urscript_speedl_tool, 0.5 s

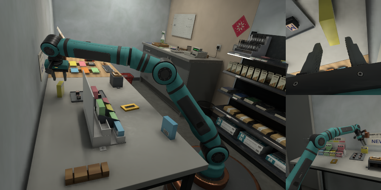R -438 349 981, -10 88 46, -98 0 -21, 46. Base. Camera 453, 4 38 93, 99 -11 0

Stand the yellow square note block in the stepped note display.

speedl(in_tool([0.033, -0.001, 0.062, 0.01, 0.00, 0.01]), a=5)
rq_move(149)
set_base([0.000, 0.000, 0.000])
